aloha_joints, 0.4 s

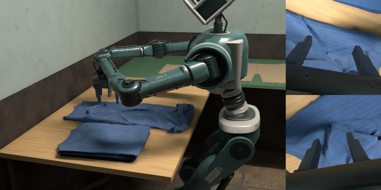R joints 80 13 -78 52 80 -88 -39, 607 -93 884, 2 9 -100, -97 24 0, 49. L joints 73 30 -66 89 81 -97 -33, 508 113 929, 0 -17 -99, 100 4 0, 79. Torso joints 359. Base. Camera -69 1571 1489, 26 -91 -33, -96 -26 -3
[1.280, 0.530, -1.149, 1.548, 1.405, -1.687, -0.581, 0.71, 1.399, 0.226, -1.354, 0.903, 1.389, -1.532, -0.673, 0.45, 0.359, 0.000, 0.000, 0.000]

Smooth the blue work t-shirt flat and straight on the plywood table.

[1.280, 0.530, -1.149, 1.548, 1.405, -1.687, -0.581, 0.71, 1.409, 0.287, -1.322, 1.017, 1.428, -1.583, -0.709, 0.53, 0.359, 0.000, 0.000, 0.000]
